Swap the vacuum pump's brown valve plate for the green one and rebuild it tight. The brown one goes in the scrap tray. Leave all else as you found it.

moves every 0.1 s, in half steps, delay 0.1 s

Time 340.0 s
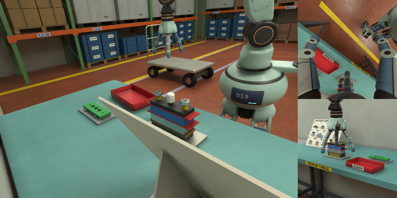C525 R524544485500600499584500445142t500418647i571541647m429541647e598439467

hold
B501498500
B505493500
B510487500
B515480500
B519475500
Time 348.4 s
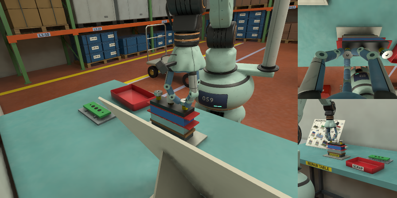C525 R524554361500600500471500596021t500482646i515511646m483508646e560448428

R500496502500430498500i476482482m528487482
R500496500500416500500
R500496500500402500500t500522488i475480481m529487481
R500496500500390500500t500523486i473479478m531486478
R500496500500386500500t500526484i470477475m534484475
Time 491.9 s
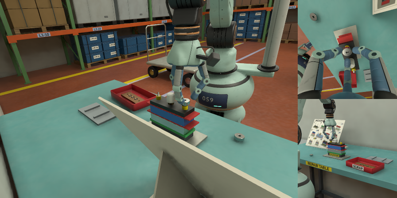C525 R523551362500600500402500481032t500476646i520512647m479512647e560447429

R500500500500382500500
R500500500500382500500
R500500500502382500500
R500500500502380500500
R502500500500380498500
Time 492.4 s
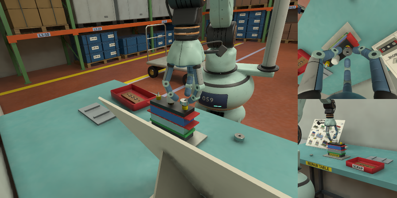C525 R523551362500600500485500401032t500476647i520512647m479512647e560447429

R500500500500382498500
R500500500502382500500
R500500500502382500500
R500500500500382500500
R500500500500382500500
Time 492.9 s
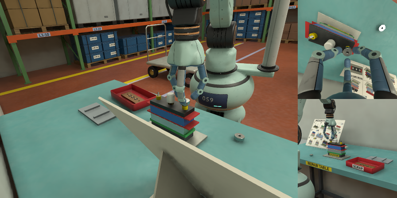C525 R524551361500600500575500434032t500476647i520512647m479512647e560447429

R500500500500382500500
R500500500500382500500
R500500500500380500500
R500502500502384500500t500501500i499499500m501499500
R500512500502406500500t500504499i494497498m506497498
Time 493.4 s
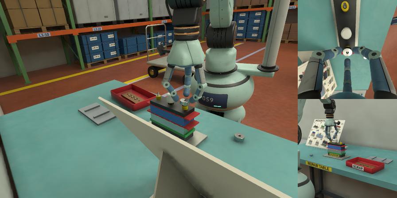C525 R524551362500600500587500548031t500476647i520512647m479512647e560447429

R500520500500432500500t500505500i496498500m504497500
R500514500500462500500i496498500m504498500
Rt500501500i500499500m500499500
Rt500511494i485491491m515491491
Rt500523487i472483480m528484480
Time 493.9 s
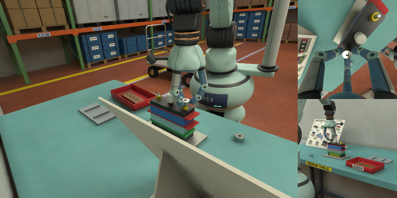C525 R524554362500600500567500574023t500480646i516510646m483510646e560448428

Rt500529482i466480472m535480472
hold
Rt500527483m533480473
hold
hold
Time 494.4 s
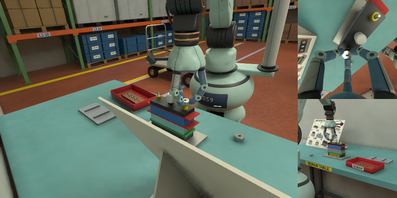C525 R523554362500600500568500574020t500482645i515508645m485510645e560448428

R500498500498546500500
R500498500498592500500
R500498500500610500500
R500498500500612500500
R500498500500610500500i466484473m531477473
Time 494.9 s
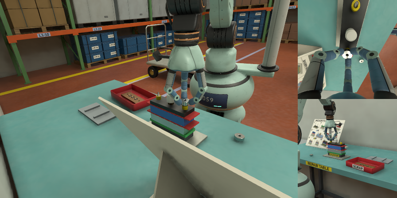C525 R524554362500600500598500517020t500482645i516507645m486511645e560448428

R500498500500610500500
R500498500500610502500
R500498500500610502500
R500498500498610500500
R498498500498612500500
